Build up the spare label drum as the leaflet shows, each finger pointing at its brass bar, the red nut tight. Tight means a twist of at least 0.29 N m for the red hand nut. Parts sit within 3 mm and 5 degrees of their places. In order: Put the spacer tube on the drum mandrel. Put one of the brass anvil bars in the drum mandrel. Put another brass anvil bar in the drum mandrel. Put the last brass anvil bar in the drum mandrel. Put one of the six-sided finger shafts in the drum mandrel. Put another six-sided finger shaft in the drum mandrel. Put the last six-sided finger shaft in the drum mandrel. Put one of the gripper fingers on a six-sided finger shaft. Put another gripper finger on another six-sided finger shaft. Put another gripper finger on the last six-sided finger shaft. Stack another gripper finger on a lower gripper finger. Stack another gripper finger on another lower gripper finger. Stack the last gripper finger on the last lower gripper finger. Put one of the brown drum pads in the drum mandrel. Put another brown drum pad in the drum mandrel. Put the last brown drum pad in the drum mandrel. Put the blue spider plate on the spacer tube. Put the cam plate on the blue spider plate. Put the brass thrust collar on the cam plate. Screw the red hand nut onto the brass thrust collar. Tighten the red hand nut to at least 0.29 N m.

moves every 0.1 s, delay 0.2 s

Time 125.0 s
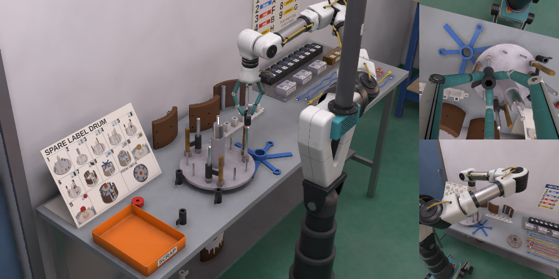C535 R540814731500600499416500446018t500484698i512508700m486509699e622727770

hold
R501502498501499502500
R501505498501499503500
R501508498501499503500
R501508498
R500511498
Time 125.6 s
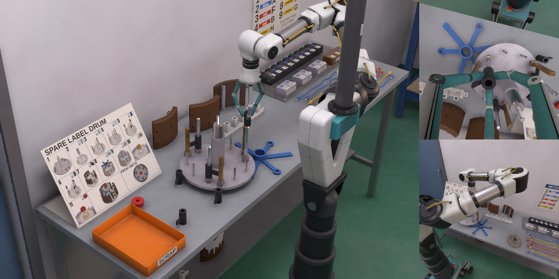C535 R540815731498600500416498446018t500484698i512508700m486509699e623728770

R500515498
R500525498
R500533499e498516505
R500539499e496518505
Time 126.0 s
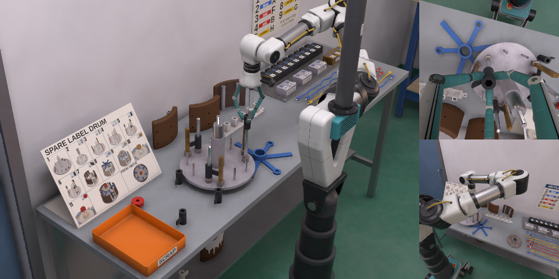C535 R540819731497600500416498445018t500484698i512508700m486509699e623730771

R500541498e495520505
R500542498e495523506
R500542498e496523506
R500540499t500519493i472483486m528483486e496522505
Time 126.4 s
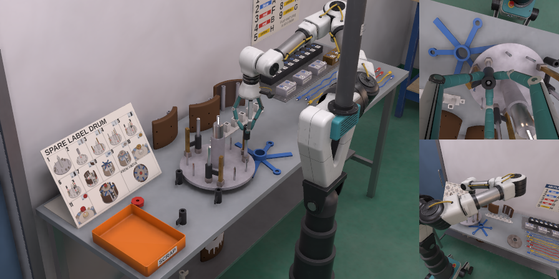C535 R540831731497600500416498445018t500484698i512508700m486509699e620735772

R501537498e496521504
R500528498e497517503
R500519498e499512502
hold
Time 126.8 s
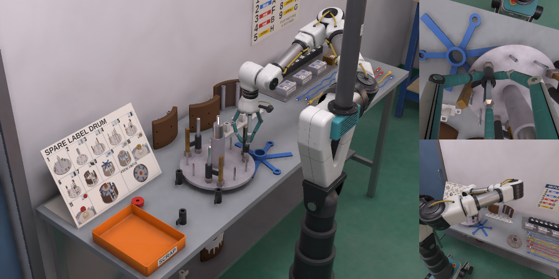C535 R540847731497600500416498445018t500484698i512507700m486508699e616744774

hold
hold
Rt500515496i479487491m521488491
Rt500505499i493496498m507496498
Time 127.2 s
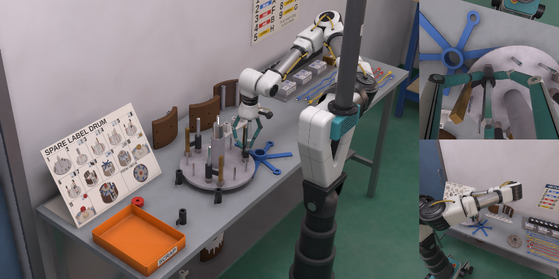C535 R540851731497600500416497445020t500483699i513508700m486508699e616745774

R500498499t500499500i501500500m499500500
R500497499t500499500i501501500m499501500
R500492499t500498500i501501500m499501500
R500484499t500498500i501501500m499501500
R500472498t500494500i506503500m495502500
R500461498t500489500i512506499m490505500
R500450498t500491500m491505500e513473495
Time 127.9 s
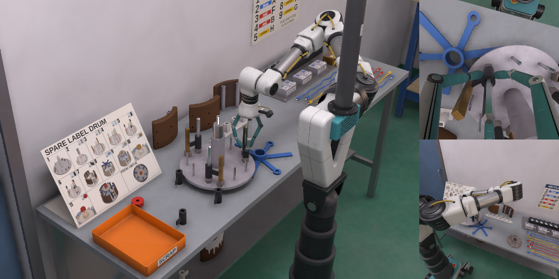C535 R540848731497600500416497445025t500480699i515509700m484510699e617743774

R500443498
R500446496
R499456492500499500500
R495470481500498499500
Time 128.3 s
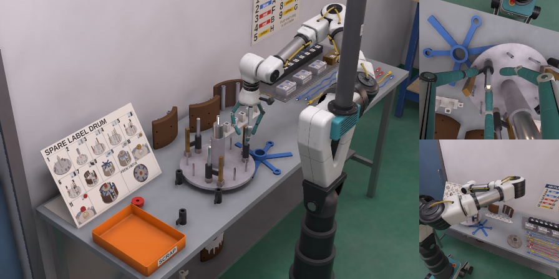C535 R540831731496600500416497445047t500470699i526515699m474515700e621734772

R490481466500495499500
R483491449500493499500e458484490
R477499438500492499500e444484486
R472505433500491499500e434488481
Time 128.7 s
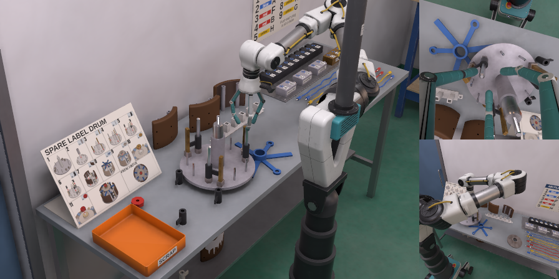C535 R538821724497600500418497442048t500469699i526515699m474515700e614728769

R468510432500490499500e430494477
R465513433499490500500e430501473
R462515435499490500500e431505470
R460518438499490500500e433510466
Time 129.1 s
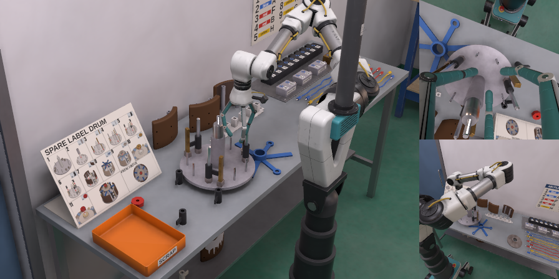C535 R530822704498600501424499435048t500469699i526515699m474515700e595724763

R457520441499490500500e436514463
R454523444499490500500e440519461
R452524447500491500500e444522459
R450527450500491501500e448526457
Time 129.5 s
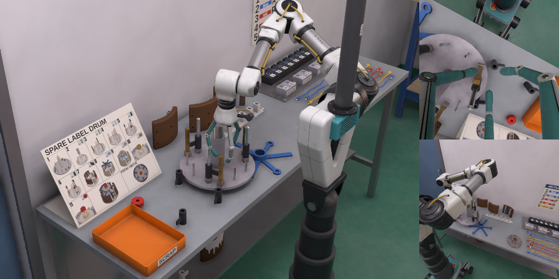C535 R514829680499600500434499425048t500469699i526515699m474515700e564728747

R449529453500491501500e453527455
R449533457500491501500
R451537462500492501500
R458540469500493501500
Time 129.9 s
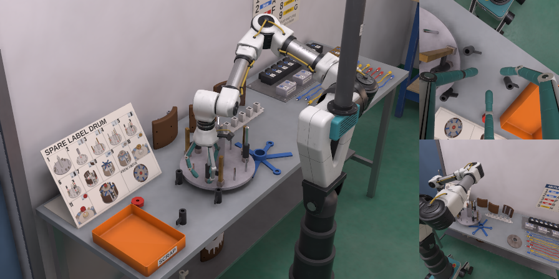C535 R499838665500600500441500419048t500469699i526515699m474515700e550734735

R467541477500495501500
R480535486500497501500
R491527494
R498515498e498508498
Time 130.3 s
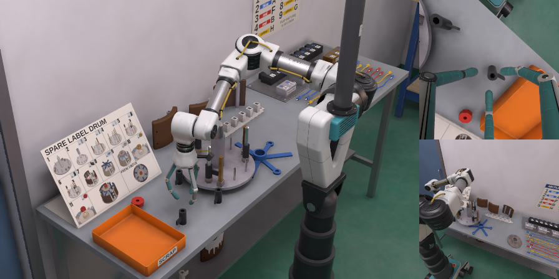C535 R482853653501600500449500414048t500469699i526515699m474515700e537750719

Re500502501
hold
hold
R500499499
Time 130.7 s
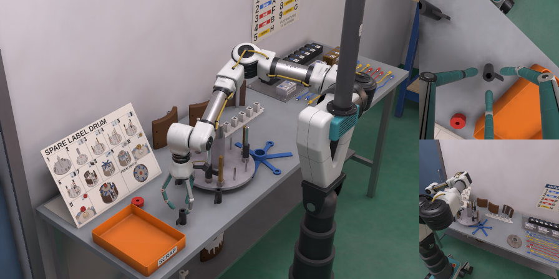C535 R481859652500600500449500414048t500469699i526515699m474515700e536752718

R500501499t500502500i498499500m503499500
R500506499t500504500i496498500m504498500
R501513499500501500500m504497500
R501517499t500504500i496498500m504497500
R501518499t500504500i496498500m504497500
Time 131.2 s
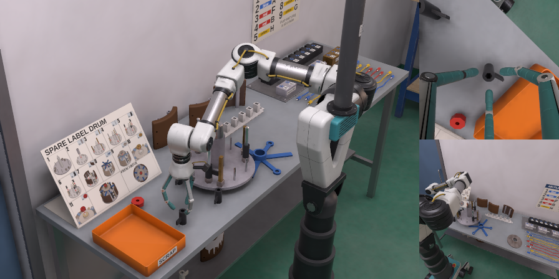C535 R481859652500600500449499414043t500472699i525514699m476514700e536752718

R500512500t500504500m504498500
Rt500504500i497498500m504498500
R501501499t500504500i497498500m504498500
Rt500504500i497498500m504498500
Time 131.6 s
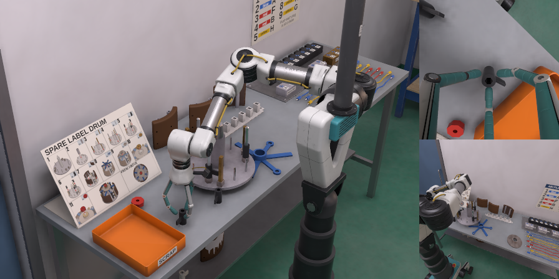C535 R481865652500600500449499414032t500477699i520512699m481511699e536756717

Rt500504500i497498500m504498500
Rt500504500i497498500m504498500
Rt500499501i497498501m501500500
Rt500503499i496498499m505497498
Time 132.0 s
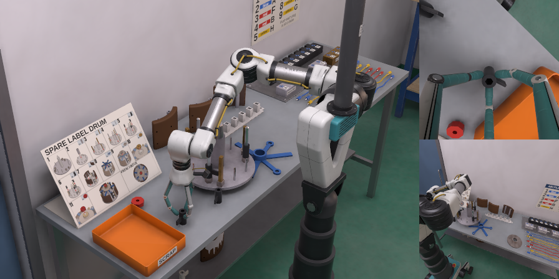C535 R481866652500600500449499414023t500482699i516509699m485509700e536756717

Rt500512496i486492495m516491494
Rt500516494i481489491m520488491
hold
R500498499i482490492
R500491500
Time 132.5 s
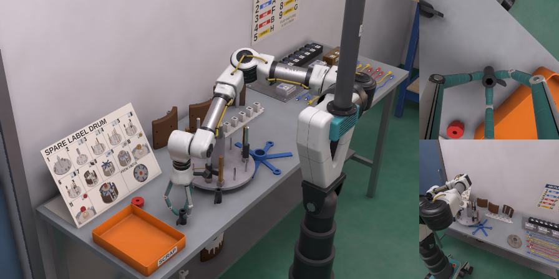C535 R481866652500600499449499414019t500484698i514508699m487508699e536756717

R501482502500501500500e503489505
R502471513500502500500e507481514
R504463526500504500500e514473523
R506458542500506500500
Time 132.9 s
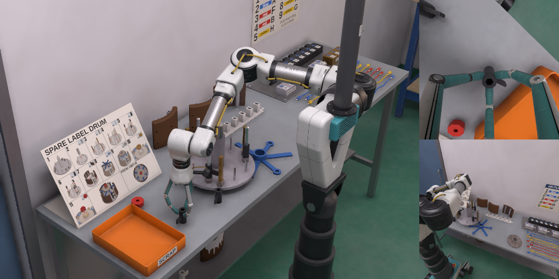C535 R481864653500600499448499414019t500484698i514508699m487508699e536755718

R508456552500507500500
R509455559500508499500
R510456562500509499500e535474541
R510458563500510499500e537476539
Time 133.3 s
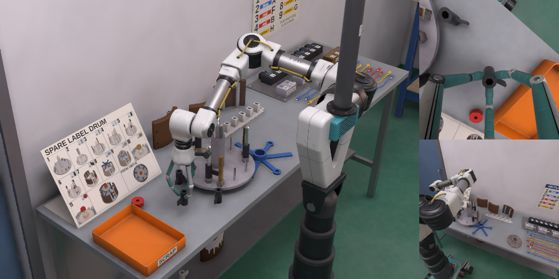C535 R483848668499600499442499418019t500484698i514508699m487508699e546743732

R510459564500510500500e538477536
R510461565500509500500e539481534
R510462565500509499500e539482530
R510463566501509499500
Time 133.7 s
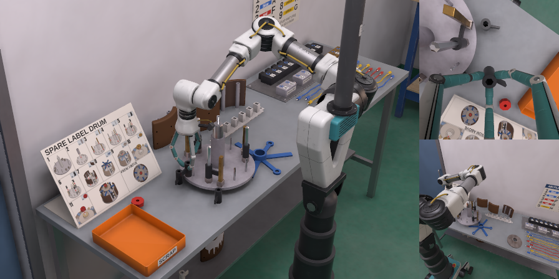C535 R486836687499600499434499425019t500484698i514508699m487508699e556736742

R510464566501510499500
R510465567501510499500
R510467567500510500500e534491519
R510469566500509500500e531492516
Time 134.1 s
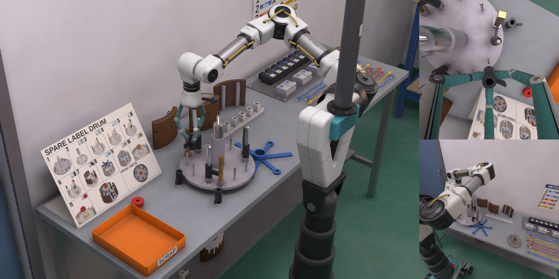C535 R489823711499600499426499432019t500484698i514508699m487508699e569730752

R509474562501509500500e527494513
R508482553501508499500e520498510
R506492541501507499500
R504502524
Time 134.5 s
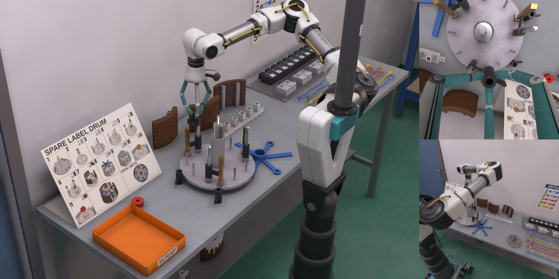C535 R493812737499600499418498442019t500484698i514508699m487508699e583727760

R502508510
R501508501
hold
hold
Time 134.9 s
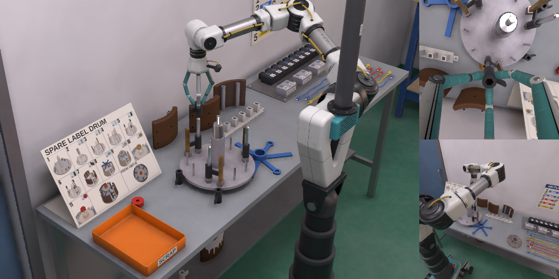C535 R494812746500600499416499446019t500484698i514508699m487508699e584728761

hold
R499502499500500502500
R499505500501500503500
R500508501
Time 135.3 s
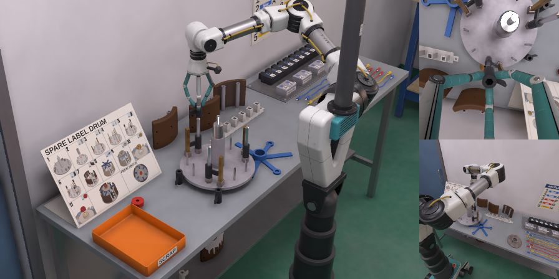C535 R494814746499600499416499446019t500484698i514508699m487508699e584729761

R500509500
R500511499500500501500
R500516499
R501526499
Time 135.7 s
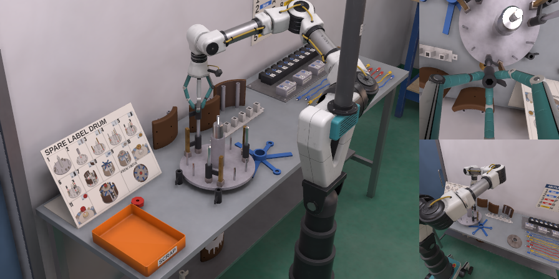C535 R494816747497600500416498446019t500484698i514508699m487508699e585730762

R501535498e495516503
R500540498
R500539497
R500530498t500513496i482489492m518488492
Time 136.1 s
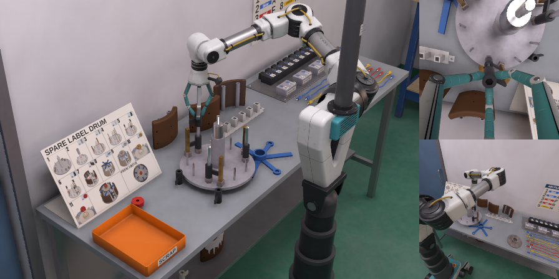C535 R494828746497600500416497446019t500484698i514508699m487508699e584736763

R500520498
R500510499
hold
hold
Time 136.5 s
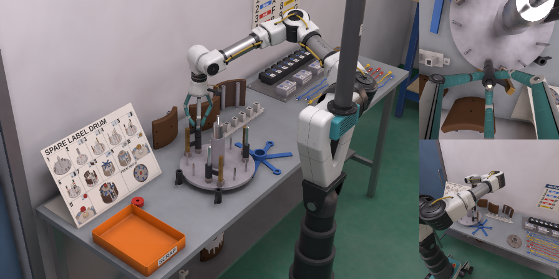C535 R494837746497600500416497446019t500484698i514508699m487507699e583740764

R500500499t500511497i485491494m515490494
R500499499t500504499i495497498m505497498
Rt500499500i501500500m499500500
R500497499t500499500i501501500m499501500
R500492499t500498500i501501500m499501500
R500484499t500498500i502501500m498501500
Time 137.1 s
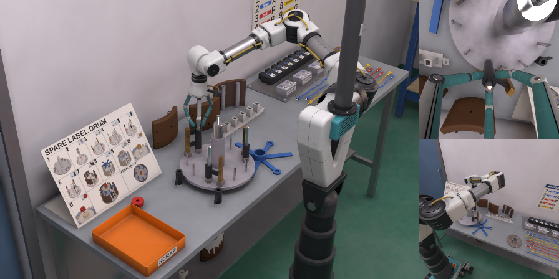C535 R494837746497600500416497446022t500482699i516509699m485508699e583740764

R500472498t500494500i505502500m494503500e503486498
R500463497t500489500i509505500m489506500e504482497
R499460491e501480495
R497464482501498499500t500495501
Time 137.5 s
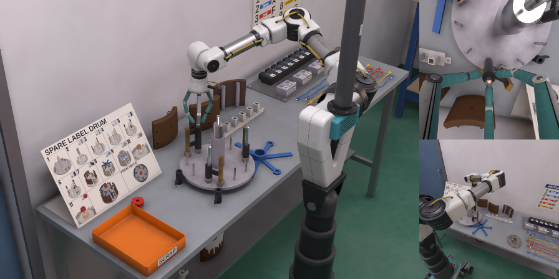C535 R494829746497600500416497446036t500475699i521512699m479512699e584736763

R494471465502496498500
R493478447502494497500
R495485432503493497500i501501501e473486479
R500492425503492497500e471485476
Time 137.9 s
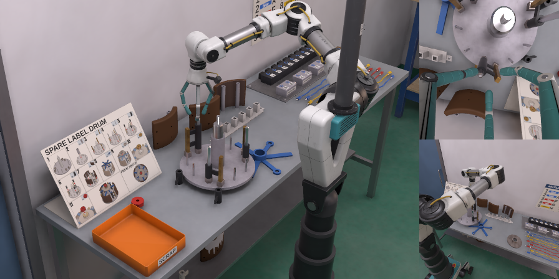C535 R492819737498600501418499443047t500470700i526515699m474515699e581730760

R508498423504491497500e473484475
R515502424504491496500
R524508426504491496500
R531513430503491497500
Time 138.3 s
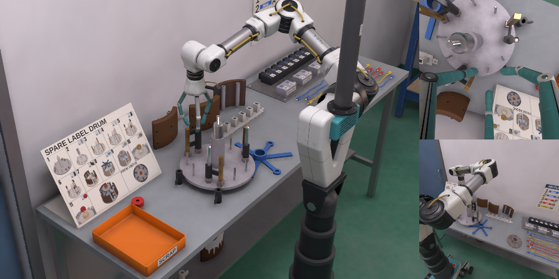C535 R493817715501600505423504436048t500470700i527516700m474515699e573726753

R537520436503492497500e482496482
R540525443503493498500e482499483
R535532456502494498500e483504486
R526538469501496498500
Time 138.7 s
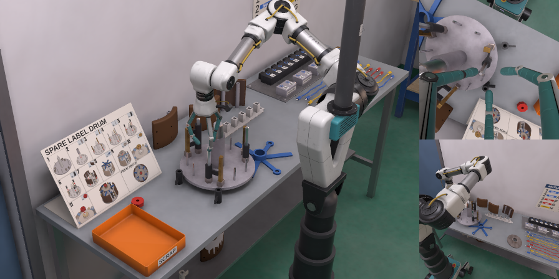C535 R504822691504599510430510429048t500470700i527516700m474515699e565723745

R515548484500498499500
R507556493
R502560498
R501557498e485534498
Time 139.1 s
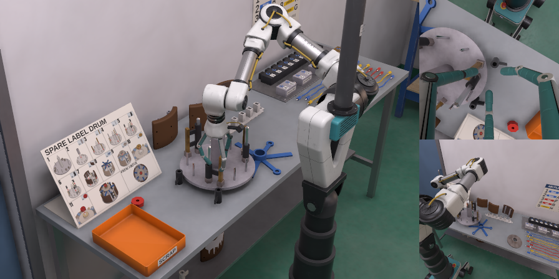C535 R512836682505599512434513426048t500470700i527516700m474515699e559726741

R500545499
R500532498
R500517499
hold
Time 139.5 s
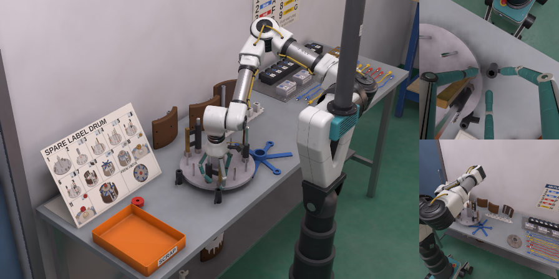C535 R513855681505599512434513426048t500470700i527516700m474515699e553738740

R500501499
hold
hold
R500504498500498500500t500506500i495497500m504498500
R501508497500496500500
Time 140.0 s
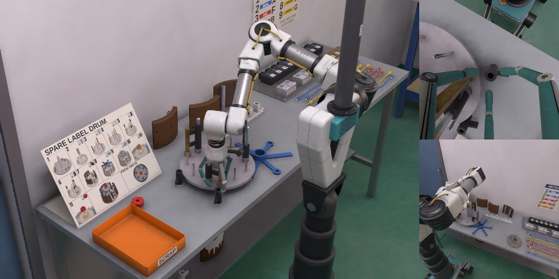C535 R513858681505599512434512426048t500470700i527516700m474515699e552741740

R501513498t500506500i495497500m504498500
R501514498t500506500i495497500m504498500
R500514499t500506500i495497500m504498500
R500512498t500506500i495497500m504498500
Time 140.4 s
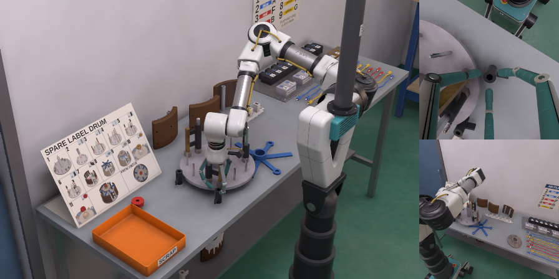C535 R513861681505599512436512424036t500477700i521512700m478513699e551743740

R500508498t500506500i495497500m504497500
R500504499t500506500i495497500m504497500
Rt500501500i499499500m500499500
Rt500508497i489494496m510494497
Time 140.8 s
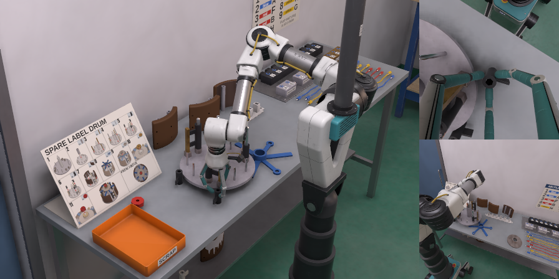C535 R513865681505599512437512424023t500484700i516509700m482510700e550746739

Rt500517493i479488491m520489492
Rt500523490i471483486m528484487
hold
Rt500520492i473483487
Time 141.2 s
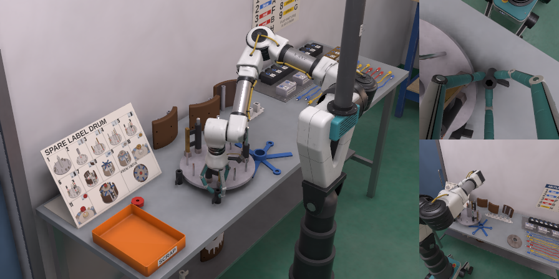C535 R513866681505599512437512424020t500486699i514509700m483509699e550746739

Rt500519493m528485488
Ri473482487
hold
R500498498
